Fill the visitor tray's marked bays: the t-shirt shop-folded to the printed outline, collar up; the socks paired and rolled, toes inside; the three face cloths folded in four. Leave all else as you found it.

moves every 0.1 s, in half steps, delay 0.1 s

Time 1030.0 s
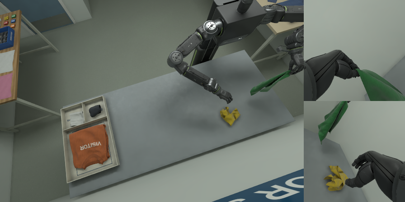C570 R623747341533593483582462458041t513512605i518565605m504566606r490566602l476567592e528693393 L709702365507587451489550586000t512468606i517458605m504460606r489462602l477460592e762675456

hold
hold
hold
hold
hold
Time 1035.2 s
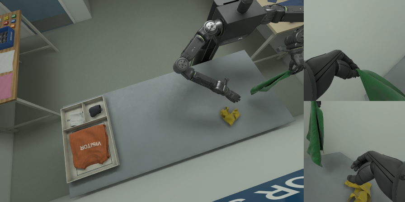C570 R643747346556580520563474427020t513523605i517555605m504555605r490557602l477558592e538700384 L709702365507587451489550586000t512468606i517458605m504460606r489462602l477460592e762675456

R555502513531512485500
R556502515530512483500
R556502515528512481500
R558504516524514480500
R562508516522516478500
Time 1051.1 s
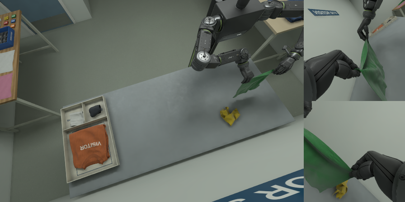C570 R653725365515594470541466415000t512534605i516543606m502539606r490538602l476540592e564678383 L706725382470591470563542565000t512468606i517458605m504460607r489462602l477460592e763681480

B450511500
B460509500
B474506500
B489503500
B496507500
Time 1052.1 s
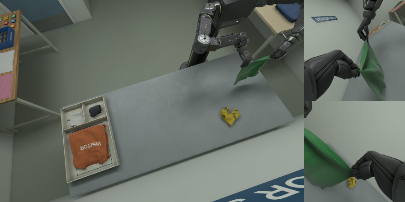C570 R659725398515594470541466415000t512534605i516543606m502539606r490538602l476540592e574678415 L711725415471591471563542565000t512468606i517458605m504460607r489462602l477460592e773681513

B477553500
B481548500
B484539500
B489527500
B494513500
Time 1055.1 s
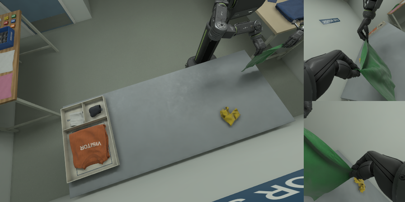C570 R688725422515594469541466415000t512534605i516543606m502539606r490538602l476540592e599678436 L740725439470591470563543565000t512468606i517458605m504460607r489462602l477460592e798681532

hold
hold
hold
hold
hold
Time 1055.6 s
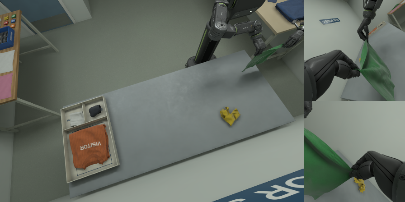C570 R688725422515594469541466415000t512534605i516543606m502539606r490538602l476540592e599678436 L740725439470591470563543565000t512468606i517458605m504460607r489462602l477460592e798681532

R499502492 L501502492
R502504480e502490500 L504506478
R506508463502498502500e504478500 L508514461
R509510453504498502500e506482499 L511518451
R513514445504498502500e510490499 L514522440
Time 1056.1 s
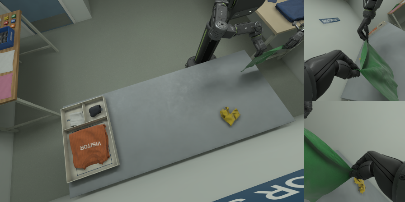C570 R688725420515594469541466415000t512534605i516543606m502539606r490538602l476540592e599677436 L741726436470591470563542565000t512468606i517458605m504460607r489462602l477460592e797682529

R514514438504498502500 L516522434
R514514436504498502500 L517522430
R514512434504498502500 L517524430
R514514434504498502500 L517526430e477522434
R514514434504498502500e518516494 L517526430e476518438
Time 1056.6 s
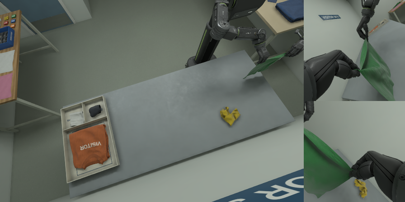C570 R692729407513595473543470415000t512534605i516543606m502539606r490538602l476540592e601676435 L744731422470591470563542565000t512468606i517458605m504460607r489462602l477460592e795686517

R512516439e518516494 L518524434e474518440
R510514443502498500500 L516522440e472530444
R507510453502498500500 L513514450e476528458
R507506465 L511512465e478528464
R502504480 L506506479
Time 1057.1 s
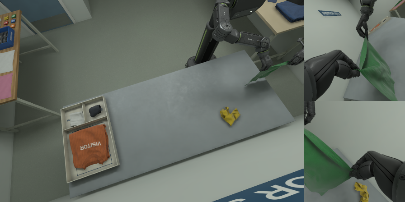C570 R695732392512596477545474415000t512534605i516543606m502539606r490538602l476540592e605678434 L749737406470591470563542565000t512468606i517458606m504460607r489462602l477460592e790691504

R499500492500500500500
hold
hold
L500498502500500498500
R498498502
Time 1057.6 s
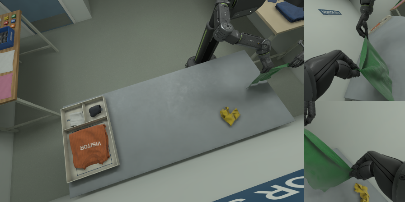C570 R696733389512597477545474415000t512534605i516543606m502539606r490538602l476540592e607679434 L749738403470590470563543565000t512468606i517458606m504460607r489462602l477460592e788693502

hold
L498498504
hold
hold
hold
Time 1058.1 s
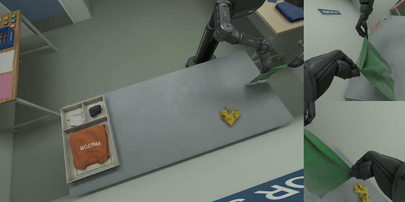C570 R696733389512597477545474415000t512534605i516543606m502539606r490538602l476540592e607679434 L749738403470591470563542565000t512468606i517458606m504460607r489462602l477460592e788693502

hold
hold
hold
hold
hold
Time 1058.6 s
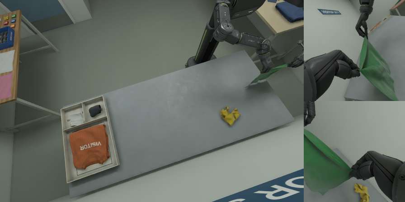C570 R696733389512597477545474415000t512534605i516543606m502539606r490538602l476540592e607679434 L749738403470591470563542565000t512468606i517458606m504460607r489462602l477460592e788693502

hold
hold
hold
hold
hold
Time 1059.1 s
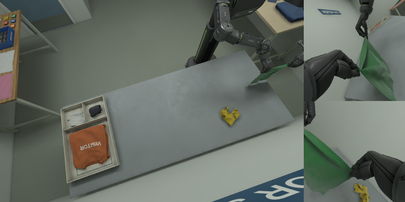C570 R696733389512597477545474415000t512534605i516543606m502539606r490538602l476540592e607679434 L749738403470591470563542565000t512468606i517458606m504460607r489462602l477460592e788693502

hold
hold
hold
hold
hold
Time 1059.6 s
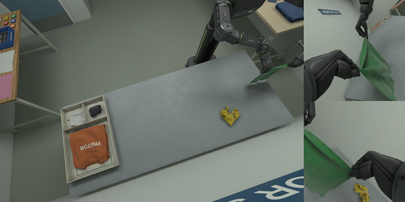C570 R696733389512597477545474415000t512534605i516543606m502539606r490538602l476540592e607679434 L749738403470591470563542565000t512468606i517458606m504460607r489462602l477460592e788693502

R495506509502500502500 L497504510
R494514517504500502500 L496512517498502500500
R491524527506500503500 L493522527
R487530535508500503500 L490530537496504502500
R484532544509500505500 L487532548
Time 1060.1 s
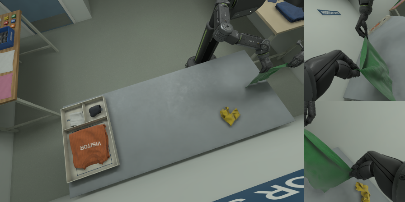C570 R695735391511597479545476414000t512534605i516543606m502539606r490538602l476540592e607679434 L749740405470590470564543564000t512468606i517458606m504460607r489462602l477460592e789694503

R481532552509500505500 L483530556496504502500
R479528556509500505500 L482526562498504502500
R480528558511500505500 L480524564498504502500
R480528558511500505500 L480524564498504502500
R480530558511500505500e492506501 L482526562498504502500
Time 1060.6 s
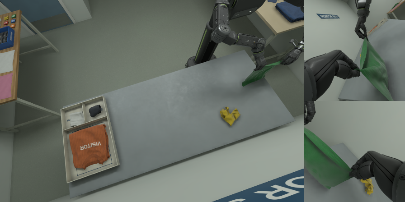C570 R692742402508599485546483413000t512535605i516543606m502539606r490538602l476540592e604682434 L745747416467589468564545562000t512468606i517458606m504460607r489462602l477460592e792698512

R479532556511500505500 L482528562498504502500
R481534556509498505500 L482530562498504502500
R481536554509500505500 L482530560498504502500
R483538554508500503500 L482534558498504502500
R483542550508500503500 L483536556498504502500
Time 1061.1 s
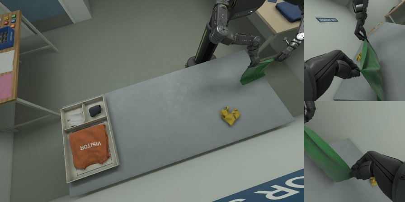C570 R688750414504600492547491412000t512535605i516543606m502539606r490538602l476540592e602685435 L741753429465588468565548559000t512468606i517458606m504460607r489462602l477460592e794702522

R483544548508500503500 L483540554498504502500
R482546546509500505500 L485542554e494532537
R484548546509500505500 L483544552498504502500e492536539
R484550546508500503500 L485546552e490538537
R484550544506500503500 L485546550498504502500e489538535
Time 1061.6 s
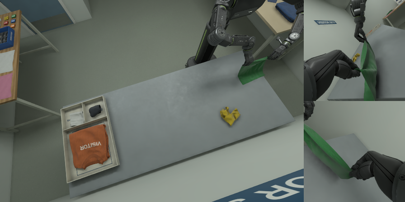C570 R684759424501600498547498411000t512535605i516543606m502539606r490538602l476540592e602691435 L738762440463587467565549557000t512468606i517458606m504460607r489462602l477460592e793708530

R484550542508500503500 L485546548498504502500e487538535
R486550542509498505500 L484546546498504502500e485538534
R486550542509498505500 L486546546498504502500e483538534
R486552542509500505500 L488546545498504502500e481538534
R486548538506500503500 L488544543498504502500
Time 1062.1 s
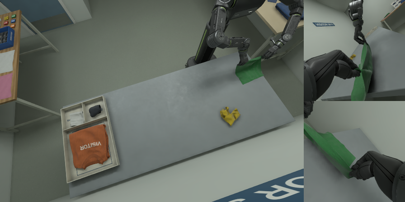C570 R682771434498600504547505412000t512535605i516543606m502539606r490538602l476540592e602698436 L735773450460586467566552555000t512468606i517458606m504460607r489462602l477460592e791716538

R487544533506500503500 L488540539498502502500
R489536527e506520503 L489532533498502502500e482528524
R492528521504500502500 L490526525498502502500
R495518513 L495516515
R497508506 L497506508
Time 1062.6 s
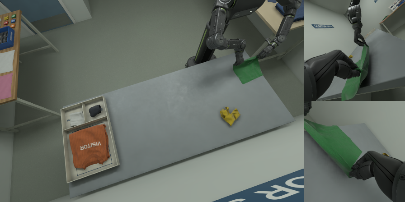C570 R679780441495600509547510412000t512535605i516543606m502539606r490538602l476540592e604703437 L732781458458584467566554553000t512468606i517458606m504460607r489462602l477460592e787722545

hold
hold
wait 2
R499494494 L498494500
R501490486 L498488498
R503484474500498500500 L499482492
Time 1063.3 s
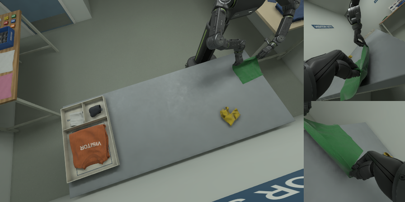C570 R679781441495599509547510412000t512535605i516543606m502539606r490538602l476540592e604704437 L732782458457584467566554552000t512468606i517458606m504460607r489462602l477460592e786723545

R507482465500496500500 L501478488
R510480459 L502476482500502500500
R512478455500496500500e505476493 L504476476
R513478450e509470491 L507478469498502502500
R513480448 L512480463496502502500
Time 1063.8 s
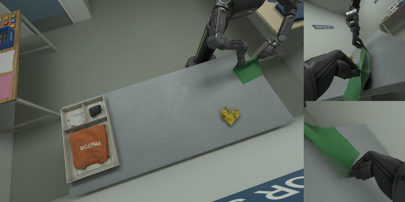C570 R681778434495599509548511413000t512535605i516543606m502539606r490538602l476540592e604700436 L732778456457584467566554552000t512468606i517458606m504460607r489462602l477460592e787721543

R515484448502500500500 L516482456496502504500
R517488450502500502500 L519486452496502504500
R517496450504500502500 L519496450496504504500
R519506450504500502500 L519506450496504504500
R517514450504500502500 L519516452496502504500
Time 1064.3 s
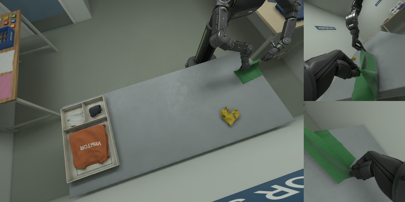C570 R685775423494599511549512414000t512535605i516543606m502539606r490538602l476540592e607696435 L735775446454582466566557550000t512468606i517457606m504460607r489462602l477460592e786724537

R517522452504500502500 L519520452496502504500
R516526454504500504500e536510498 L518526456496502504500
R516530456e542508498 L516528458496500502500
R514534458502500504500e542512500 L516532460496500502500
R514536460504500502500 L514536462496500502500
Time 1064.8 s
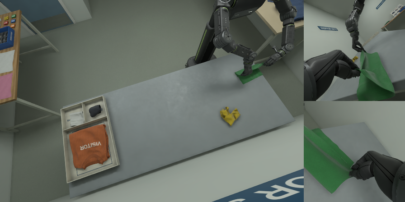C570 R690779412492599515549517414000t512535605i516543606m502539606r490538602l476540592e614697434 L740779434450579465564561546000t512468606i517458606m504460607r489462602l477460592e780731527

R513534465504500502500 L513534465496500504500
R511532467 L511530469
R507526473502500502500 L510524475
R506520479 L508518481498498500500
R501512490 L505510489
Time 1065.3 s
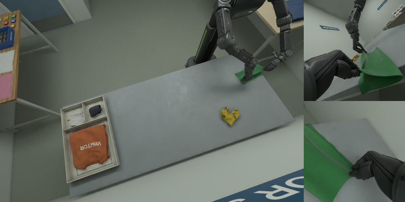C570 R693787403490598518548520415000t512535605i516543606m502539606r490538602l476540592e622701435 L743787427448577463562564545000t512468606i517458606m504460607r489462602l477460592e772736517

hold
hold
hold
R500504496498500498500 L500504498
R501510492496500496500 L501510494500502500500
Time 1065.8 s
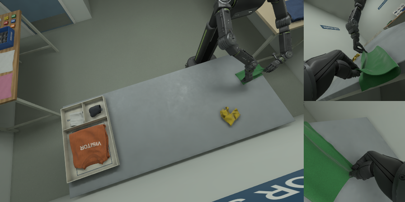C570 R693788402490598518548521415000t512535605i516543606m502539606r490538602l476540592e624703435 L744788425448577462562564545000t512468606i517458606m504460607r489462602l477460592e771736514

R503514488494498497500 L503512490
R503514486492498497500 L503512490
R503514488492500497500 L503514490500502498500
R503514490494500497500 L503512492
R501508494496500496500 L501508494
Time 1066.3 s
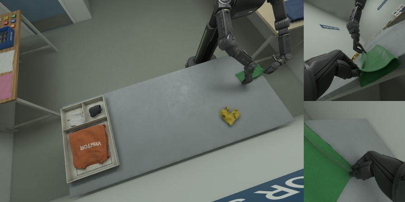C570 R694792399492599514549516414000t512535605i516543606m502539606r490538602l476540592e625705436 L745792422448577463562564544000t512468606i517457606m504460607r489462602l477460592e767737509

L502504498500502500500
hold
hold
hold
L498496504
hold
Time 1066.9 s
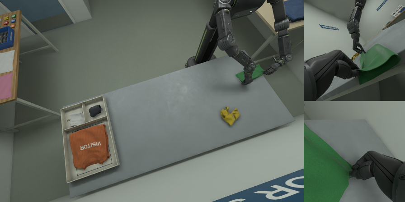C570 R695793398493599512549514414000t512535605i516543606m502539606r490538602l476540592e625706437 L745793421447577463563564544000t512468606i517457606m504460607r489462602l477460592e765737506

Rt502518493r500501500 Lt502480492
Rt502510496i501496498m501502499r499506501l498505501 L498498502t502489495i500505498m499499498r500494501l498495501
Rt501494499i501509500m500513500r499515501l498513502 Lt501505499i501488502m499485501r499483502l498484501
Rt500482499i501517500m500519500r499522501l500523500 Lt501516499i500481500m500476501r500476501l499478500
Rt500479500i500518500m501521500r500517500 Lt500519500i499480499m501481500r500484500l501479499
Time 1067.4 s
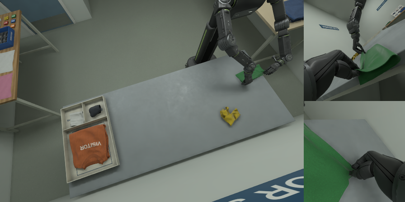C570 R695793398493599512549514414000t513535605i518546606m503542605r489543603l475545593e625706437 L745793422447577463563564544000t512467605i518455606m503457606r489456603l475455593e765737506

Ri500513499r501508499 Lt500514500m501488498r501492499
Rt500493500r501506499l502505499 Li500494499m500496498r501495499l502494499
Rt500499500m500502500
hold
Ri500500501r500501500
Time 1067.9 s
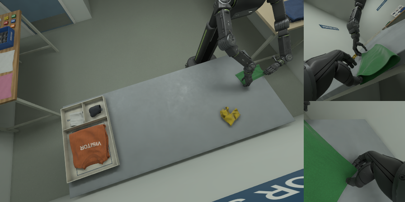C570 R695793398493599512549514414035t513515605i518563605m504563605r490562602l477564592e625706437 L745793422447577463563564544036t513485605i518436605m504436605r490437602l477434592e766737506

hold
Ri500499500
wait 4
R499496490498500498500 L513498511t500504500i500496500m500496500r500495500l500496500
R498492480494498497500 L526500520498500502500
R492478481489494493500 L535500527t500504500
R483462488487486491500 L531502529498500502500
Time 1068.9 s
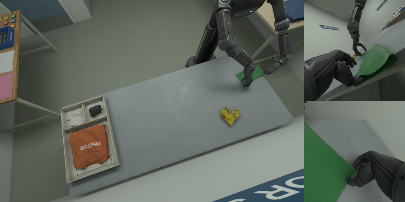C570 R695792396494599511550513414034t513516605i518562605m503563605r490563602l477565592e626706437 L747793423447576463563565543042t513488605i518433605m503433605r490433602l477431592e766736506

R470436497483478490500e435458488 L525500528498500502500e509494505
R458416502481474488500e415446490 L519500526498500502500e508494503
R450410505483472486500 L514498523498500502500
R446414507484472483500 L508500521498498502500
R442420508484474483500 L506500520498498502500
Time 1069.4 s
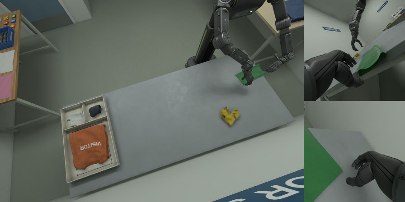C570 R689779394501600498563498422034t513516605i518562605m503563605r490563602l477565592e611698435 L753793428445575462561566543044t513489605i518432605m503432605r490431602l477430592e768736509

R437424508486474481500 L504502520498498502500
R431426511486474481500 L502502518
R427430511486474483500 L500500516498500502500
R427436511486476483500 L499500514498498502500
R431446511488480485500 L499500512498498502500
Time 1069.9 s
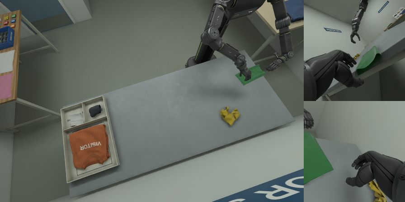C570 R677763395515598489574482436034t513516605i518562605m503563605r490563602l477565592e588690440 L754794432445574461560568542044t513489605i518432605m503432605r490431602l477430592e769737512

R441456510491482487500 L501500510
R453466509493486491500 L499500508498500502500
R471480507
hold
hold
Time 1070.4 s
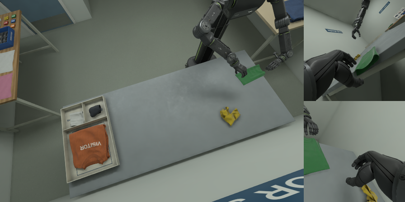C570 R664753397526595484580469449034t513516605i518562605m503563605r490563602l477565592e575684447 L754794434444572459559569542044t513489605i518432605m503432605r490431602l477430592e769737514

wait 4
R500500502
hold
hold
L500498502
hold
hold
L494502503t500504500i500496500m500496500r500497500l500498500
L488506501498500502500
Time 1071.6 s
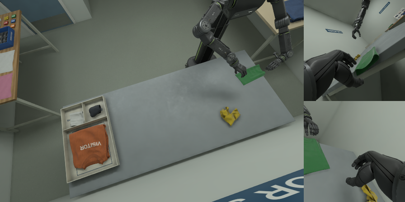C570 R664753397526595484580469449034t513516605i518562605m503563605r490563602l477565592e575683447 L754794434444572459558569542045t513489605i518432605m503432605r490431602l477430592e769737514

L480510500t500503500r500497500
L476514498496502504500l500499500
L472516497496502504500l500499500
L467514495496502504500l500499500
L465512495496502504500l500498500
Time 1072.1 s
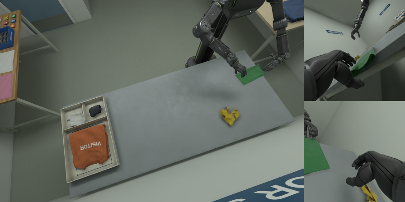C570 R664753397526595484580469449034t513516605i518562605m503563605r490563602l477565592e575683447 L750797433441570459557572540052t512493605i518428605m503428605r490428602l477428592e766739511

L463508494496502504500l500499500
L463504492
L461502488498500502500
L460500486
L460498486
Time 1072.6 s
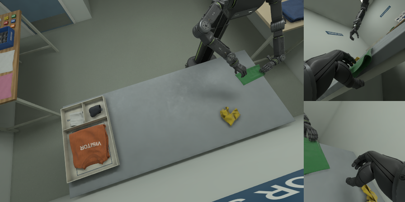C570 R664753397526595484580469449034t513516605i518562605m503563605r490563602l477565592e575683447 L742799430439567458555574538052t512493605i518428605m503428605r490428602l477426592e761741509

L471492491
L483484496
L496474500
L500470502
L502472504
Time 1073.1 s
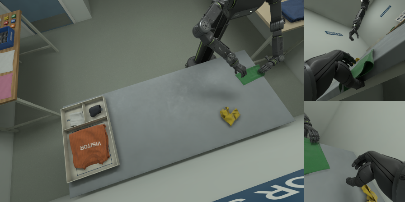C570 R664753397526595484580469449034t513516605i518562605m503563605r490563602l477565592e575683447 L737796428439567458555574538053t512494605i518428605m503428605r490428602l477426592e761742511

L502476504
hold
hold
hold
hold
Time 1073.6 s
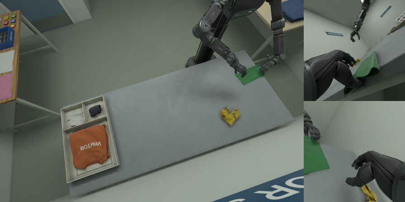C570 R664753397526595484580469449034t513516605i518562605m503563605r490563602l477565592e575683447 L737793429439567458555574538052t512493605i518428605m503428605r490428602l477426592e764742514

L502500504t500496500i500505500m500505500r500505500l500506500
L505500506
L505502506t500496500i500505500m500505500r500505500l500505500
L507502505t500496500i500505500m500505500r500505500l500505500
L507502505t500496500i500505500m500505500r500505500l500505500
L507502505t500496500i500505500m500505500r500505500l500505500
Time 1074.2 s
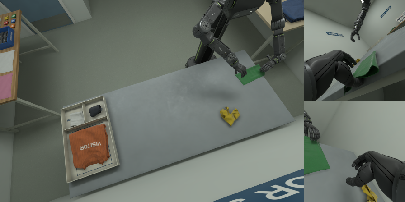C570 R664753397526595484580469449034t513516605i518562605m503563605r490563602l477565592e575683447 L738794429439567458555574538041t513488605i518435605m503435605r490435602l477434592e764742514

L505502506t500496500i500505500m500505500r500505500l500505500
L505502506t500496500i500505500m500505500r500505500l500505500
L505502506t500495500i500504500m500505500r500505500l500505500
L507502507t500495500i500505500m500505500r500505500l500505500
L507502507t500495500i500504500m500505500r500505500l500505500
